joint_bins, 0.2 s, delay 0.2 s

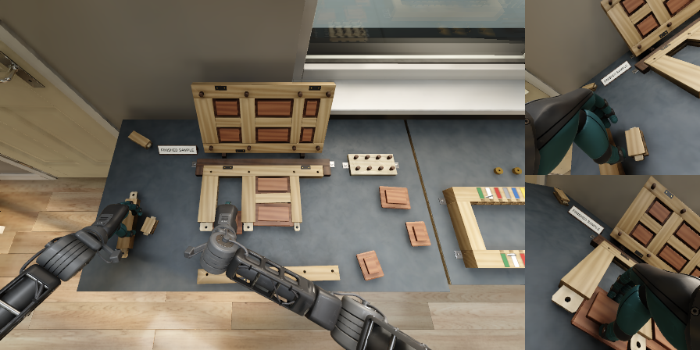R joints 5 -1 -64 96 -30 -81 64, 345 120 32, 2 0 -100, 100 1 2, 43, tips 14 15 124, 23 73 126, 7 73 125, -10 42 56. L joints -61 63 21 129 22 -37 46, 332 397 86, 1 0 -100, -100 1 -1, 43, tips 15 -18 125, 24 -75 125, 6 -75 125, -10 -40 66. Torso joints 427. Base. Head 0 69. Camera 216 0 786, 36 0 -93, 0 -100 0

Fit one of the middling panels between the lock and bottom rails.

149 127 126 112 146 133 132 75 128 128 128 128 128 128 128 128 128 128 128 128 128 128 128 128 128 128 128 113 128 128 128 128 128 128 128 128 128 128 128 128 128 128 128 128 128 128
